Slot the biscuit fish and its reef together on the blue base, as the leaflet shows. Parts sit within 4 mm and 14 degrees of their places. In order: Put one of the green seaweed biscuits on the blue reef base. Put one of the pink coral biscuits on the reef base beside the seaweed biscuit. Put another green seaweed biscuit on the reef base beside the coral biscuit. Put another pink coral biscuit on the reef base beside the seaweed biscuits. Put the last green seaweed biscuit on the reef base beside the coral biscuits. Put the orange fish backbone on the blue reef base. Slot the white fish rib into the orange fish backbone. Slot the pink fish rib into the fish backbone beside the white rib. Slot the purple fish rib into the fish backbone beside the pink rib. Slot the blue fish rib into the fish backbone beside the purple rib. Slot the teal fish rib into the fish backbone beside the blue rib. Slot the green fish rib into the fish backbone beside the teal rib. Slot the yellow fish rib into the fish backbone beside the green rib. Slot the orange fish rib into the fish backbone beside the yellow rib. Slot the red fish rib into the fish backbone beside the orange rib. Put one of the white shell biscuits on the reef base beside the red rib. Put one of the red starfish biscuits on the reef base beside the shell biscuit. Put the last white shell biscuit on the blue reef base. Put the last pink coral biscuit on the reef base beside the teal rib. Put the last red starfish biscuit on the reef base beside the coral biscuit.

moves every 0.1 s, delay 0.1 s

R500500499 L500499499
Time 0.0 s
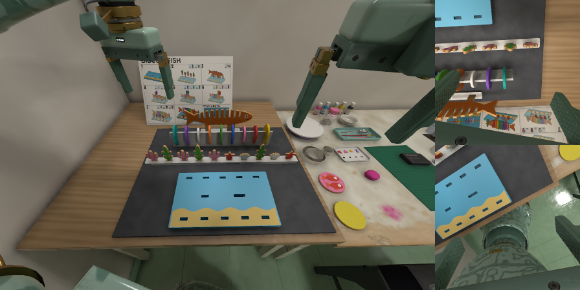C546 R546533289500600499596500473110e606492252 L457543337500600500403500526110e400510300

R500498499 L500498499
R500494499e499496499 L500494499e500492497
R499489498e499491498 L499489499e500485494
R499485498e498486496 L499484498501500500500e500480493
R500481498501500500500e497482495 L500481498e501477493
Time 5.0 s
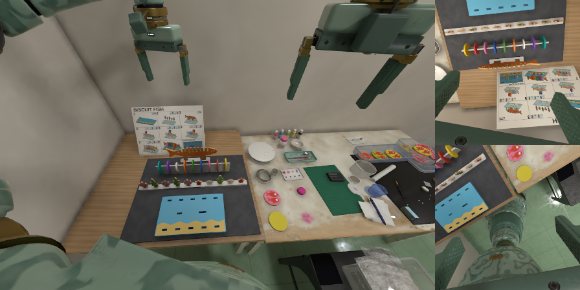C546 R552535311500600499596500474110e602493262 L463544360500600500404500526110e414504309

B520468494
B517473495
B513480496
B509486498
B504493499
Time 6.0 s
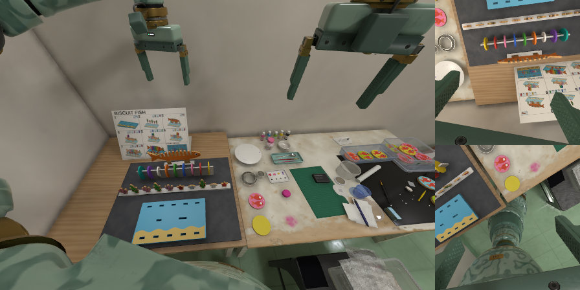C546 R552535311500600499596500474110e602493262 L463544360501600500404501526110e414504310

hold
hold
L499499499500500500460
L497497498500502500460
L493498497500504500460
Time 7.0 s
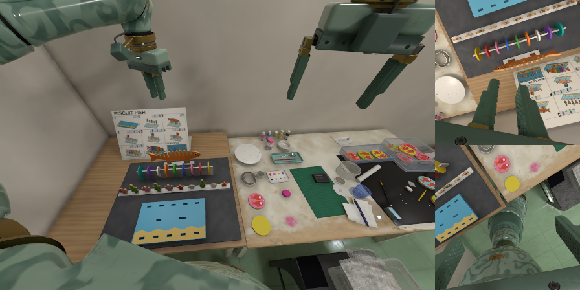C546 R552535311500600499596500474110e602493262 L452558356500600501411500545021e403513308

L471545489499515500500
L471545489499516500500
L471546490500516499500
L471546490500515499500
L471546490500515500500
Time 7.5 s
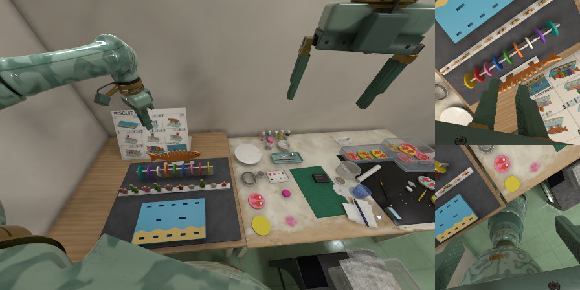C546 R552535311500600499596500474110e602493262 L437583351501600500427501569021e388529300

L472545490500515500500
L472545490500515500500
L472546490501515500500
L471546490501515500500
L471545490500515500500
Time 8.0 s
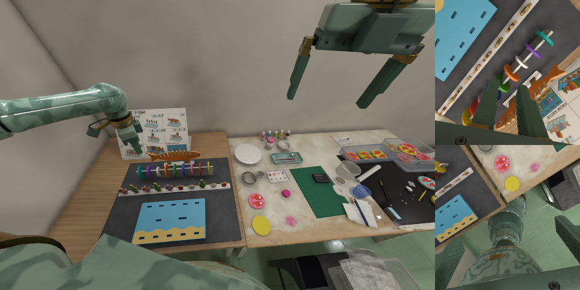C546 R552535311500600499596500474110e602493262 L421608345500600500450500586021e379540290

L472545490500516500500
L472546489501516500500
L471546490501515500500
L471546490500515500500
L473544490500515500500
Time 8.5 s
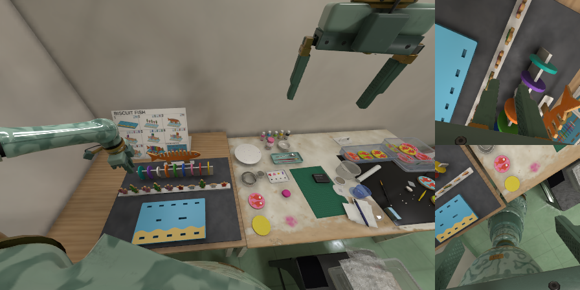C546 R552535311500600499596500474110e602493262 L405633340500600500476500597021e375545284

L479539492501512500500e502506502
L486531495501508500500e504505506
L493517498
hold
hold
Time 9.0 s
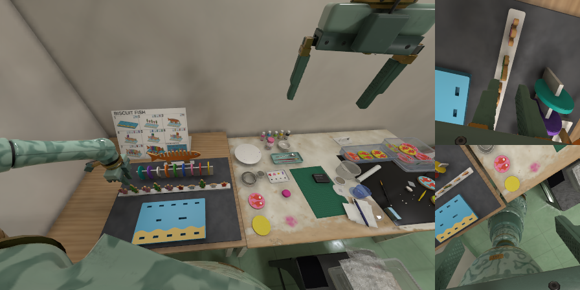C546 R552535311500600499596500473110e602493262 L397650337500600500492500600021e377549285

hold
hold
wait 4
L499509497
L499520495
L499525496500501501500
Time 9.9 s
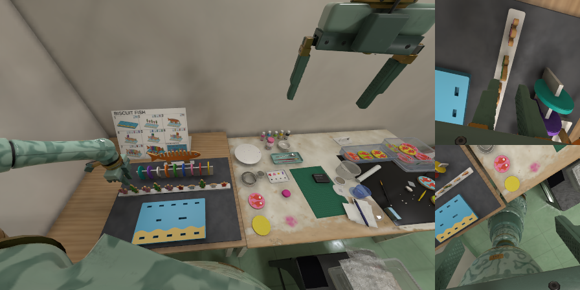C546 R552535311500600499596500474110e602493262 L397651337500600500492500600021e377549286

L500523499
L500515499501500500500
L500507499
L500502499
hold
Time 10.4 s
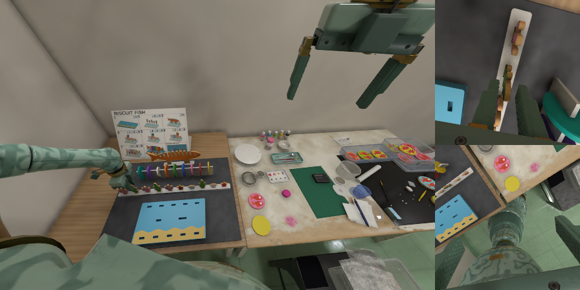C546 R552535311500600499596500474110e602493262 L396660336499600501492499600021e380553289

L500500500
L500500500500500500486
hold
hold
hold
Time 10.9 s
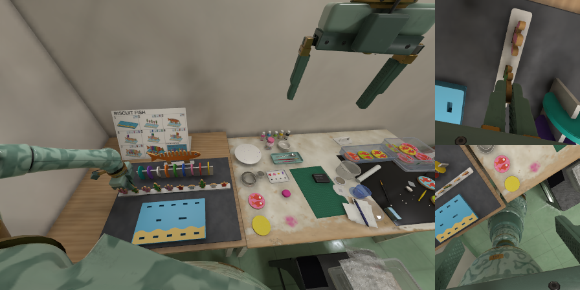C546 R552535311500600499596500474110e602493262 L397661336499600501492499600007e380554289

L500498500
L500490500
L501481498
L503478491
L508480483
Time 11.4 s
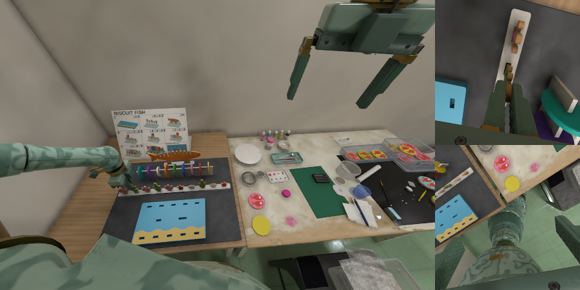C546 R552535311500600499596500474110e602493262 L397657335500600501492499600007e378552287

L524488478
L540495477499500500500
L545499477
L540501477
L527505477
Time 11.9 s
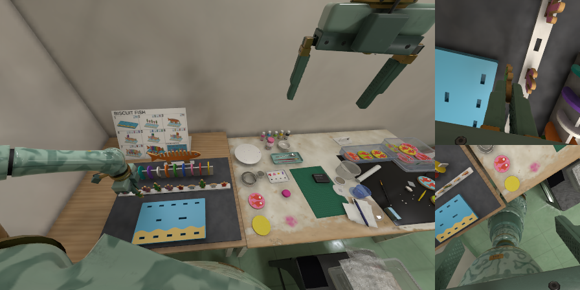C546 R552535311500600499596500474110e602493262 L411651325499600500492499600007e376550284

L513509479
L505507487
hold
hold
hold
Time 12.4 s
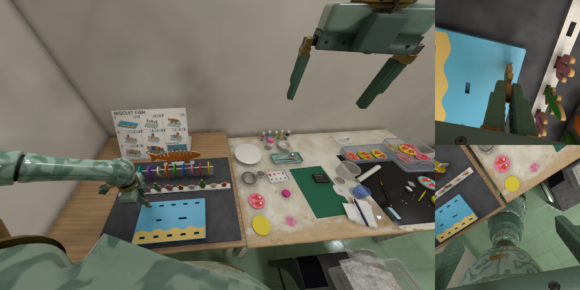C546 R552535311500600499596500474110e602493262 L419654317499600500492500600007e377551285

hold
L500500501
hold
L501501501
L501503500501500500500
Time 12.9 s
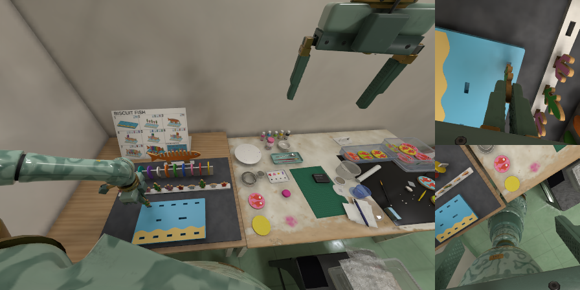C546 R552535311500600499596500474110e602493262 L419654317499600500492500600007e377552285

L500505500e503500505
L500505500
L500505500
L500505499
L500500500
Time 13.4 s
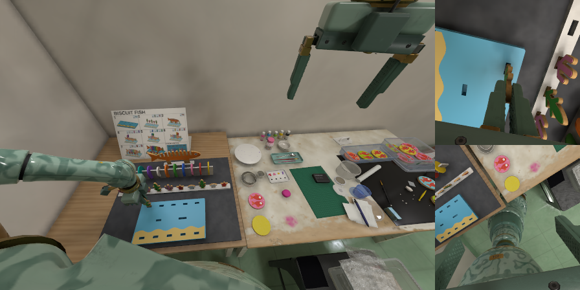C546 R552535311500600499596500473110e602493262 L420657318500600501492499600007e378552287

hold
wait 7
L500500499
hold
hold
hold
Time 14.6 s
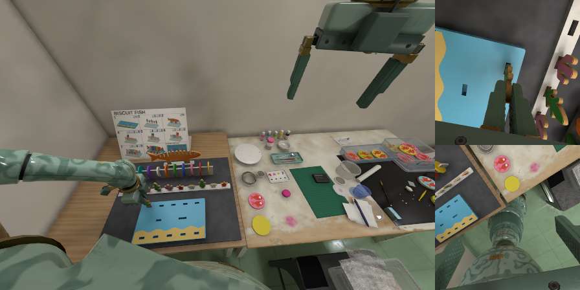C546 R552535311500600499596500474110e602493262 L420657317500600501492499600007e378552287

L500501499
hold
L500500499
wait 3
L500501500
L500503500
L500504500
L500504500
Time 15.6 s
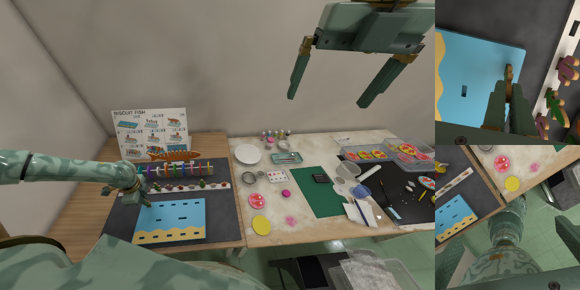C546 R552535311500600499596500474110e602493262 L420658317499600501492499600007e378552287

L500504500
L500504500
hold
L500501500
hold
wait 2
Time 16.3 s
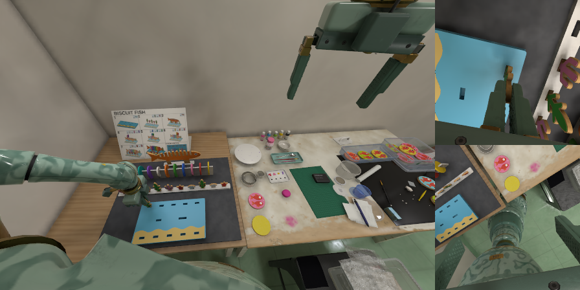C546 R552535311500600499596500474110e602493262 L419660318499600501492499600007e379553288

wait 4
L500500500500500500514
hold
hold
L500499499
hold
hold
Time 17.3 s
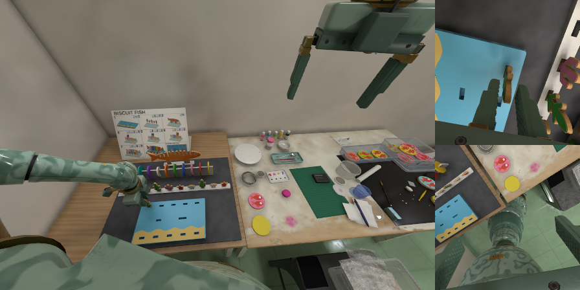C546 R552535311500600499596500474110e602493262 L420660317499600501492499600021e379553288

hold
L500495500
L500489500
L500484500
L500481500
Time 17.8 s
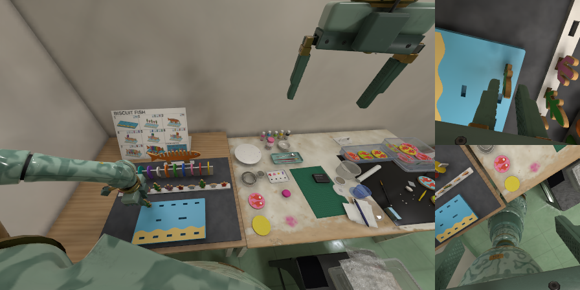C546 R552535311500600499596500474110e602493262 L420657317500600501492499600021e378552287

L496482507
L492485517
L486499531
L481513541
L483522537
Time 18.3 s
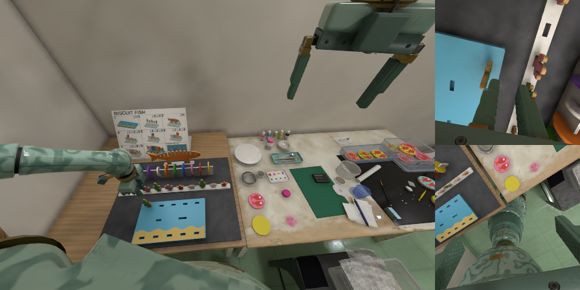C545 R552535311500600499596500474110e602493262 L415652327500600501492499600021e377550286

L489522527500500500500
L494515514
hold
hold
hold
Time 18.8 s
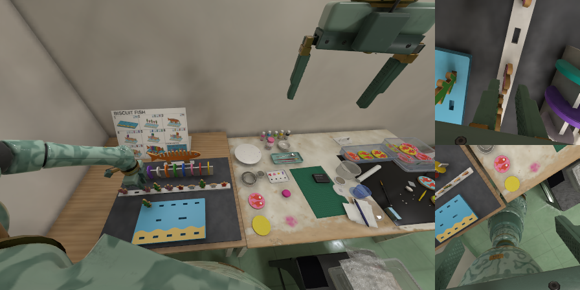C546 R552535311500600499596500474110e602493262 L410659337500600500492500600021e383554293

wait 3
L500500499
hold
hold
L500512500
L500522500
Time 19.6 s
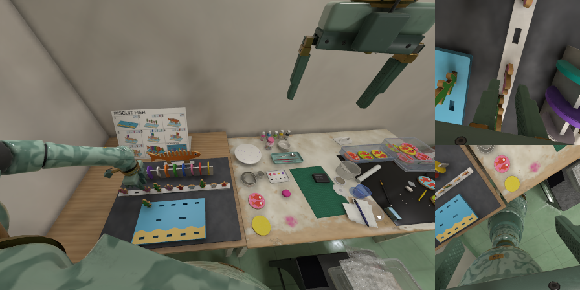C546 R552535311500600499596500474110e602493262 L410660337499600501492499600021e383554293

L500518500
L500508500
L500502500
hold
hold
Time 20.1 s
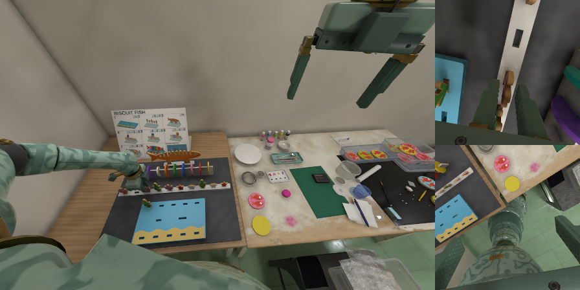C546 R552535311500600499596500474110e602493262 L410666337499600500492500600021e386558295

L500500500500500500486
hold
hold
hold
L500498500
L500489500
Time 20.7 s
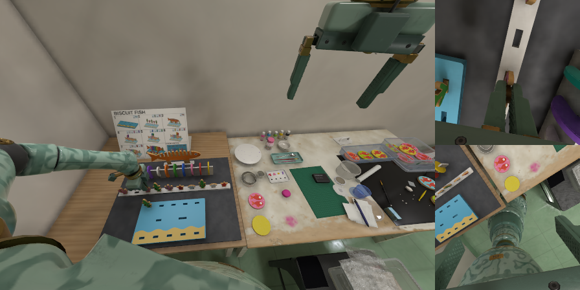C546 R552535311500600499596500474110e602493262 L410666337499600500492500600006e386558295

L501481498
L505481488
L511485479
L526491478e498495499
L541497480e508501510
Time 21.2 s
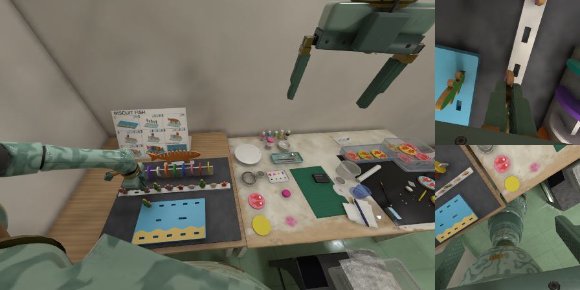C546 R552535311500600499596500473110e602493262 L413659332499600501492499600006e381554291

L545500479
L538500477
L525505478
L512509481
L504507488
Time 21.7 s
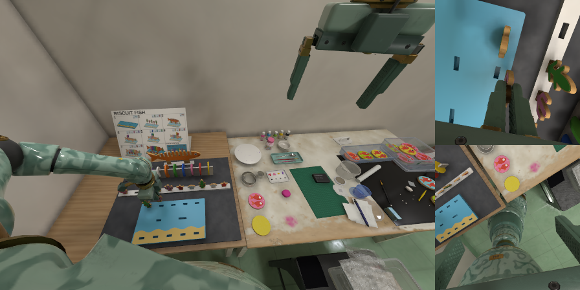C546 R552535311500600499596500474110e602493262 L432659321499600501492499600006e385556296

hold
hold
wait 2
L500500500
L500501500
L500503500
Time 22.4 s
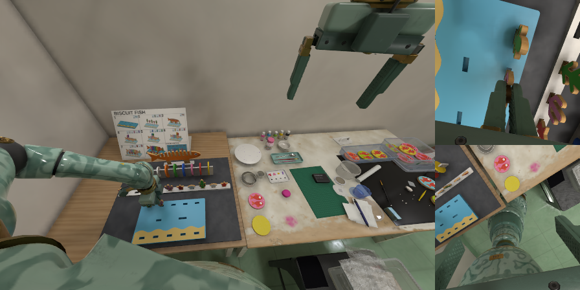C546 R552535311500600499596500474110e602493262 L433661319500600501492499600006e386558296

L500504499
L500504499
L500504500
L500504500
L500504500
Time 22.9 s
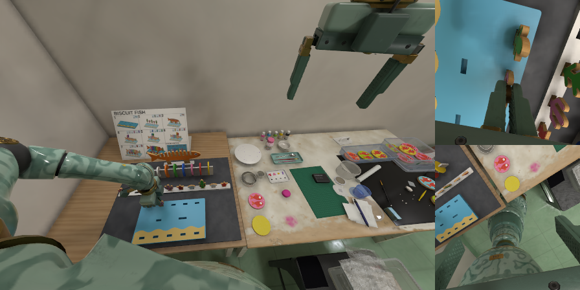C546 R552535311500600499596500474110e602493262 L433663319500600501492499600006e387559296

L500504500
L500504499
hold
hold
hold
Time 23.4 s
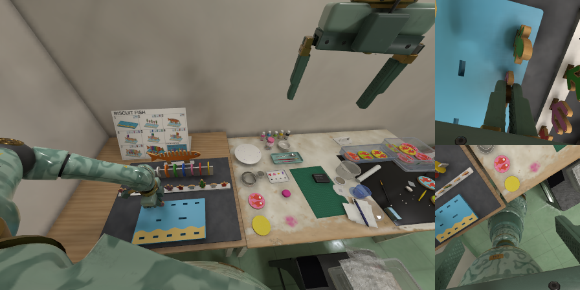C546 R552535311500600499596500474110e602493262 L433665319500600501492499600006e387560297

hold
hold
hold
hold
hold
L500500500500500500515
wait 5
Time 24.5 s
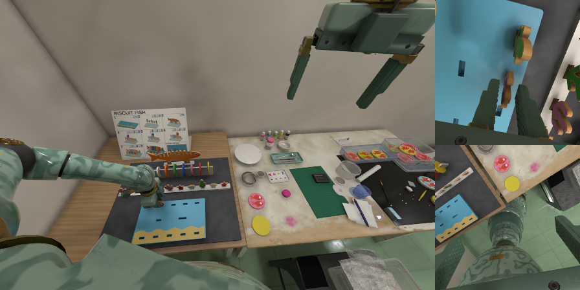C546 R552535311500600499596500474110e602493262 L433665319500600501492499600021e387560297

L500495500
L500484499
L498475503
L494471514
L489474526
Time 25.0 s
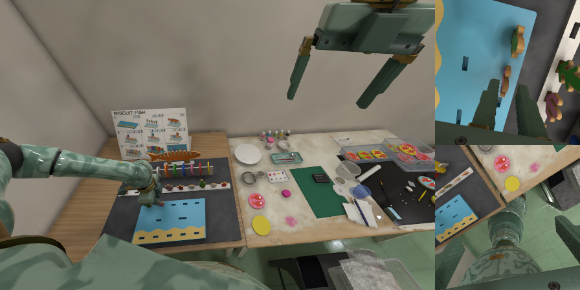C546 R552535311500600499596500474110e602493262 L432658320500600501492499600021e385557295

L483481537
L482489540
L486499531
L492505519
L497504508
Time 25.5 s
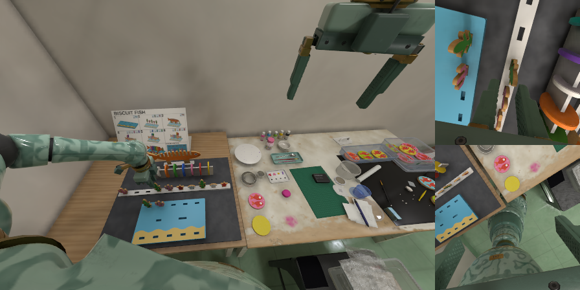C546 R552535311500600499596500474110e602493262 L425652337500600500492500600021e385553296

hold
L500500499
hold
L500503499
L500509500
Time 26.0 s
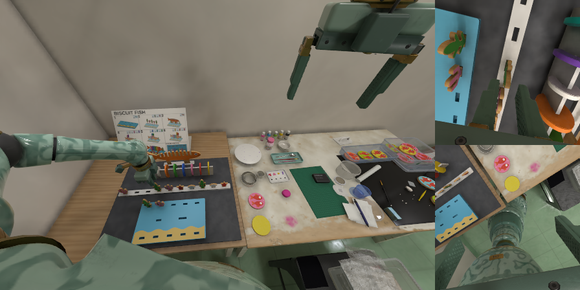C546 R552535311500600499596500474110e602493262 L424653338500600501492499600021e385554297

L501515500
L501516500
L500514500
L500510500
L500505500
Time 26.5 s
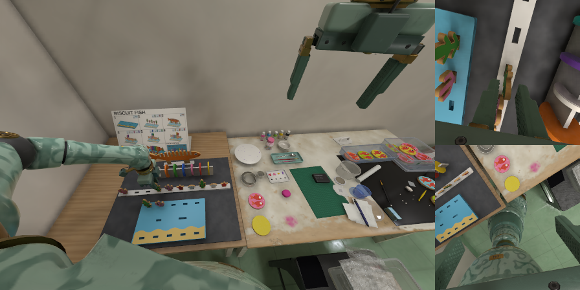C546 R552535311500600499596500474110e602493262 L424660338500600500492500600021e388557298

hold
hold
L500500499501500500486
hold
hold
L500499500
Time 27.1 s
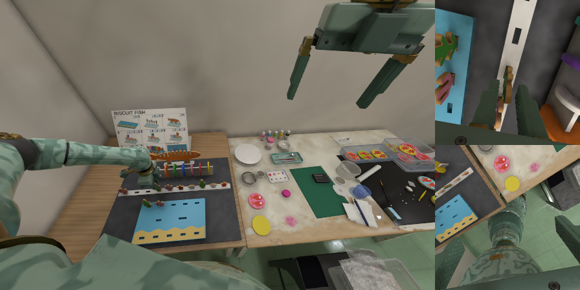C546 R552535311500600499596500474110e602493262 L424661338500600501492499600021e388558299

hold
hold
L500496500
L500487500
L502481495
